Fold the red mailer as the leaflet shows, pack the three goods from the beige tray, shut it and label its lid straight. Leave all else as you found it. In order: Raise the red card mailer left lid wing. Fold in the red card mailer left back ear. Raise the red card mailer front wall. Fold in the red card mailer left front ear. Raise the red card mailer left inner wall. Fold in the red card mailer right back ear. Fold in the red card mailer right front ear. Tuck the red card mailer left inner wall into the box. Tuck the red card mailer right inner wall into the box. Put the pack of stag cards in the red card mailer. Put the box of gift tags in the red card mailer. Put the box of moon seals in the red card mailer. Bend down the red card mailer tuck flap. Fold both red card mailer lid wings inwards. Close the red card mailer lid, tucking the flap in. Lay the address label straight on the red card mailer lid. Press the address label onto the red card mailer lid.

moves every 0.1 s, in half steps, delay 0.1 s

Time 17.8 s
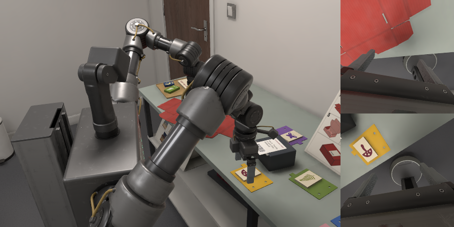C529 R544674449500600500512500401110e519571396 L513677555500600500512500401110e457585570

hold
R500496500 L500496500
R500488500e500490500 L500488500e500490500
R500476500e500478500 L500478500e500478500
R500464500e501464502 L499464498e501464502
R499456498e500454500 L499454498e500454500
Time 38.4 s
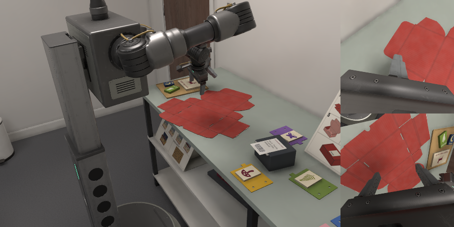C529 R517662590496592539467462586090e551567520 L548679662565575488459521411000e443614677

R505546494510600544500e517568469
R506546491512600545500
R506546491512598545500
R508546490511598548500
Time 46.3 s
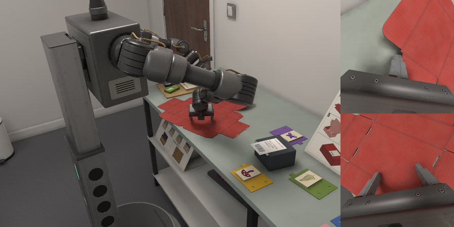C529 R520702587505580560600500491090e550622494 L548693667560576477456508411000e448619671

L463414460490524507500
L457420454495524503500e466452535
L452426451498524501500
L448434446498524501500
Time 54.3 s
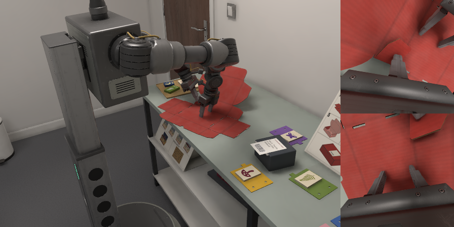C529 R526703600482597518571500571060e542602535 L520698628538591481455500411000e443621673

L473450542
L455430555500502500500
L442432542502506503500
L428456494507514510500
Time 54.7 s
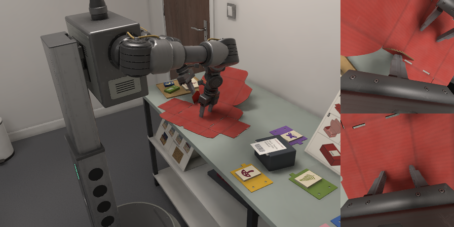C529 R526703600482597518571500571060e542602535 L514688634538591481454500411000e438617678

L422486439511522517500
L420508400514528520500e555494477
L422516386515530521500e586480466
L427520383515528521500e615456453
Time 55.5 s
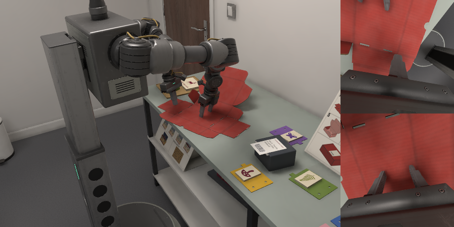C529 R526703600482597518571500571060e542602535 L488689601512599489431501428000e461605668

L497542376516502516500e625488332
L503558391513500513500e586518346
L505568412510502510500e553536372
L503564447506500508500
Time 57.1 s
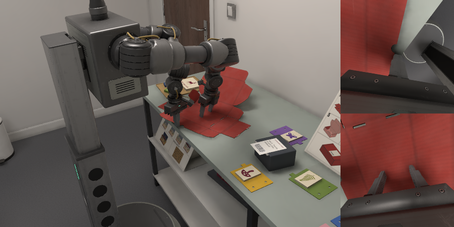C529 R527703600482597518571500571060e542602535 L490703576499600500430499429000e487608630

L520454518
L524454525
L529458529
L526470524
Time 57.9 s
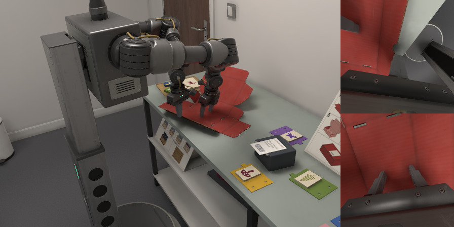C529 R527703600482597518571500571059e541602535 L493693579499600500430499429000e487599635

L475542474499500498500
L478538486492500491500e488534508
L482528498485500486500
L489516505487500487500
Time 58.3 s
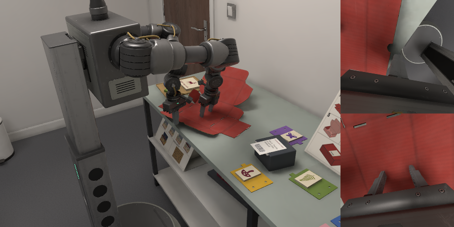C529 R527703600482597518571500571059e542602535 L488700575503600497430500429000e487606631

hold
hold
hold
hold
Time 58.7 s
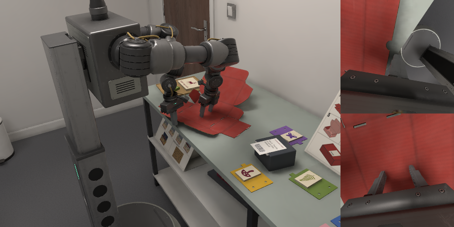C529 R527703600482597518571500571059e542602535 L487701575507599493430500429000e484608636

L494502516487502487500
L491504530477502477500
L495506535478500479500
L506502527
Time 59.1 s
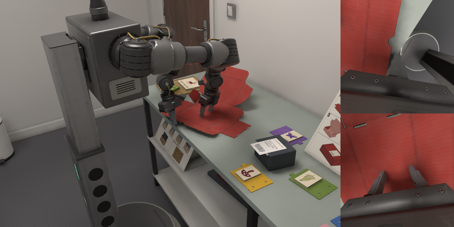C529 R527703600482597518571500571059e542602535 L486702579516598484429500430000e479611645

L516486516
L519470514
L525458519
L529460524
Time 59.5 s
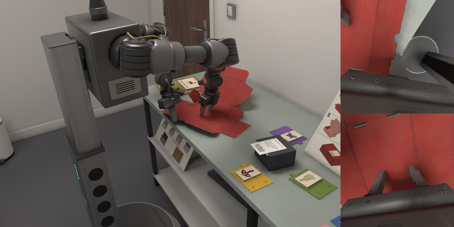C529 R527703600482597518571500571059e542602535 L488699582518597482429500429000e474610653

L532464529
L536470531
L539476536
L543484538e490470521
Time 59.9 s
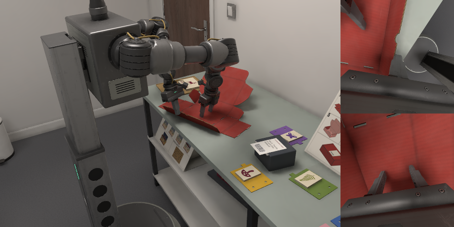C529 R527703600482597518571500571059e542602535 L492692586518597481429499430000e473603656

L543494538
L544502540
L542512539
L538518537
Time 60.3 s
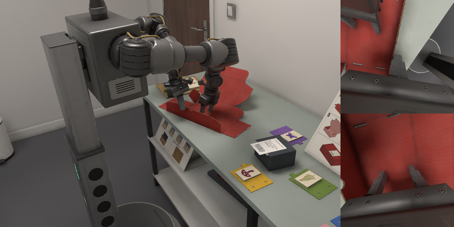C529 R527703600482597518571500571059e541602535 L499690593518597481429500430000e471599660

L525516526
L510508510
L480496482
L456488457
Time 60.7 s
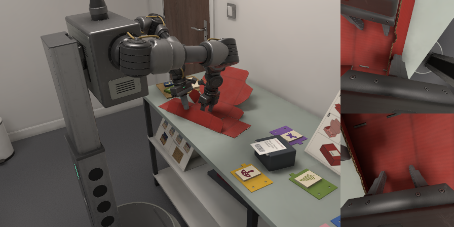C529 R527703600482597518571500571059e542602535 L503692596518597481429500429000e469600662

L437492439e526508468
L429504442e527514465
L417514477
L407520523
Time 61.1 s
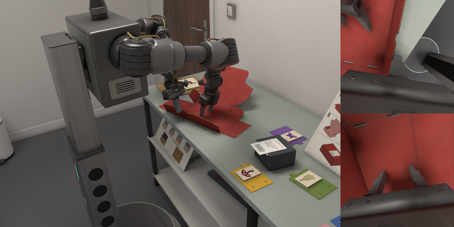C529 R527703600482597518571500571059e542602535 L491691586519597482429500429000e473601657

L400522563
L403522581
L418522585
L439518581e387508580
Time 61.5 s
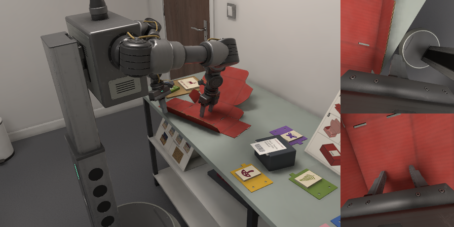C529 R527703600482597518571500571059e542602535 L473695597519597482429500429000e462606667

L465512555
L486506526
hold
L503502501
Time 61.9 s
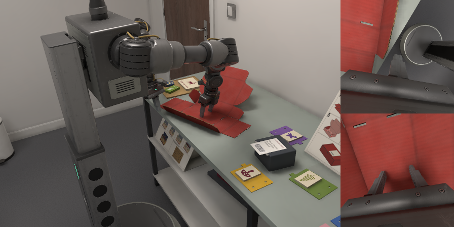C529 R527703600482597518571500571059e542602535 L467697606518597482429500429000e446607677

hold
hold
L520494518
L538486535
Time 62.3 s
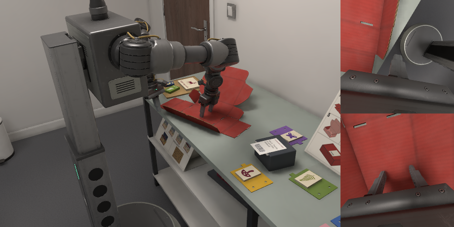C529 R527703600482597518571500571059e542602535 L467697606518597482429500429000e446608677

L553478546
L555474542
L561476526
L568480507
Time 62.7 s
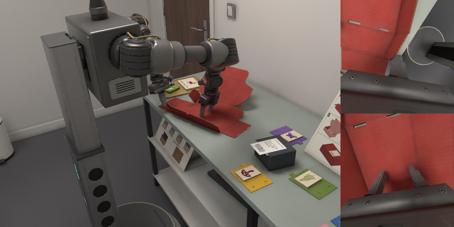C529 R527703600482597518571500571059e542602535 L476693613518597482429500429000e444602680

L571486488e552480474
L568494473e561486465
L559504459
L551516451
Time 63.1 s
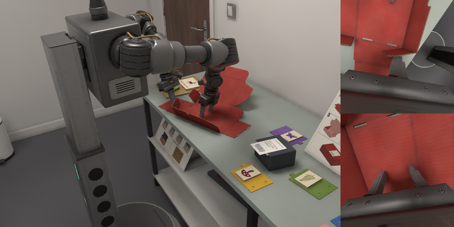C529 R527703600482597518571500571059e542602535 L488690611518597482429500429000e452598676

L539524444
L532526444
L519518460
L507506485
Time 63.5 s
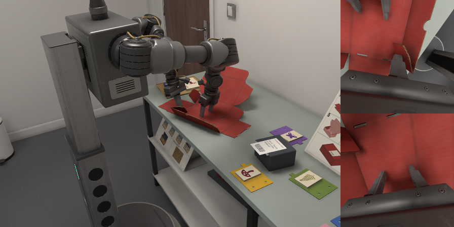C529 R527703600482597518571500571059e542602535 L495694601518597482429500429000e463601668

L489486527
L475468559
L457452575500504500500e436446563
L448446572503512501500e436442558
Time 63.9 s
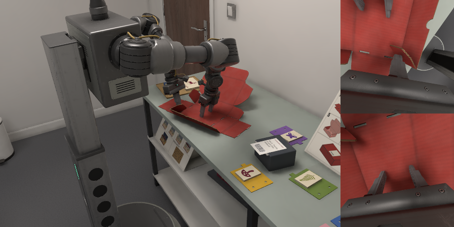C529 R527703600482597518571500571059e541602535 L493691606518597482429500429000e460600670

L453456566509530503500e453444542
L464476561515546507500
L480494555518556509500
L486502551518558509500
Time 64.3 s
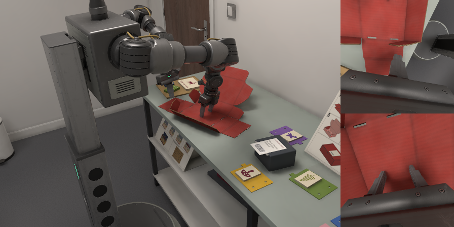C529 R527703600482597518571500571059e541602535 L484684618513598485416502445000e451590678

L490508546520560508500
L488510547517560508500
L488514547516560506500
L488516547513560505500e501490502
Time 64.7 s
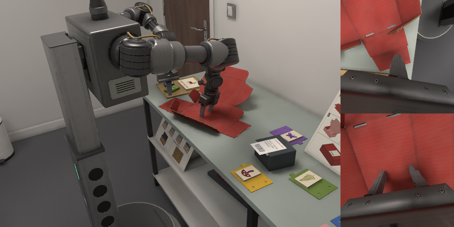C529 R527703600482597518571500571059e541602535 L482685627504600493402502481000e452587678

L486520546511562502500e495492503
L486524546508562502500
L483528546506562501500
L480534545503562501500
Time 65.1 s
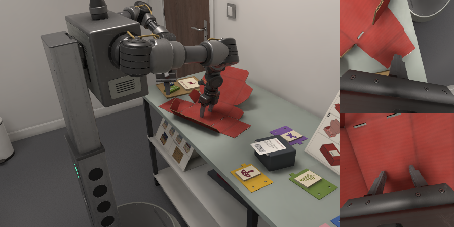C529 R527703600482597518571500571059e541601535 L479689635500600499402501521000e451586678

L477534545502562499500
L477538545500562500500
L481550540500556500500e464536515
L485562535500548500500e468550510
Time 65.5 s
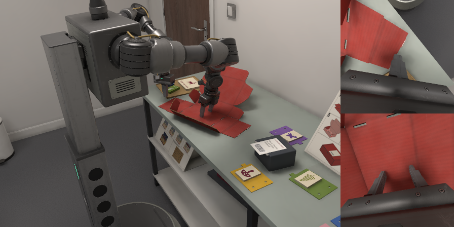C529 R527703600482597518571500571059e541601535 L475695643500600500418500557000e445589682

L490560521500532500500
L497542509
L503520501
hold
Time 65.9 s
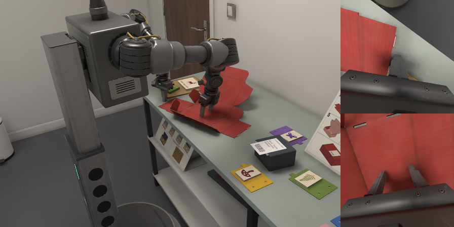C529 R527703600482597518571500571059e542602535 L473704647500600500430500571000e441597683

hold
L510504490
L517502486
L519500485
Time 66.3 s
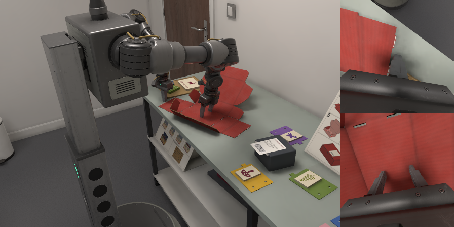C529 R527703600482597518571500571059e542602535 L473704646500600500430500571000e441597682

L515494490
L510482493
L512468492
L517456486
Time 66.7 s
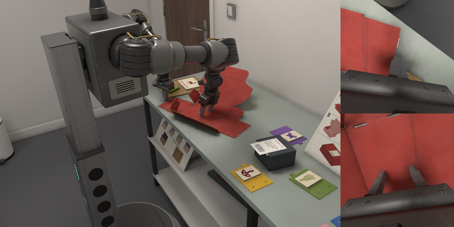C529 R527703600482597518571500571059e542602535 L475703645499600500429499571000e444596681

L523452480
L529452475
L530460472
L513486491
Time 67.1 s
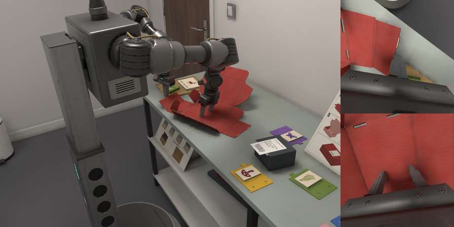C529 R527703600482597518571500571059e542602535 L477694643499600501429499571000e445591681

L493518512
L479542526
L479550526
L485546517
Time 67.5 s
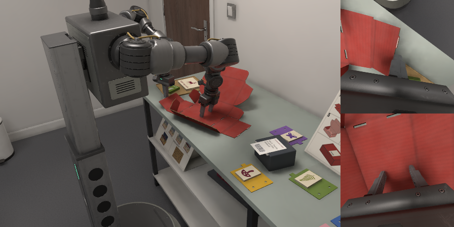C529 R527703600482597518571500571059e542602535 L475697645500600500430500571000e444592682

L491542508
L498526501e501514497
L501512502e505502497
hold
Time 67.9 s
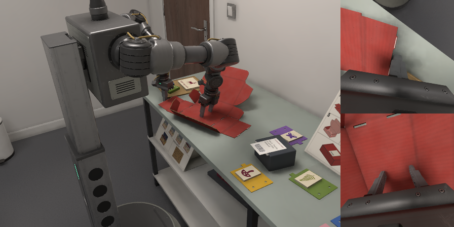C529 R527703600482597518571500571059e542602535 L474704646500600500429500571000e441597683

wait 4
L502500499
hold
hold
L503500501
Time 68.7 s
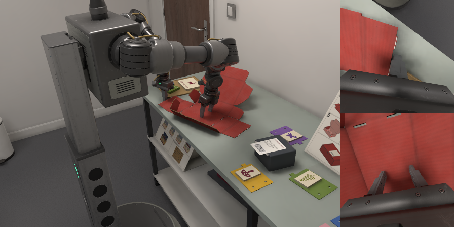C529 R527703600482597518571500571059e542602535 L474703646500600500429500571000e442596682

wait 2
L507502495
L513500491
L514492488
L513482491
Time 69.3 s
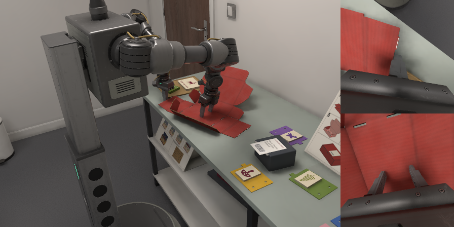C529 R527703600482597518571500571059e542602535 L475703645500600500429500571000e443596682

L515468487
L522458483
L530442472
L537428465
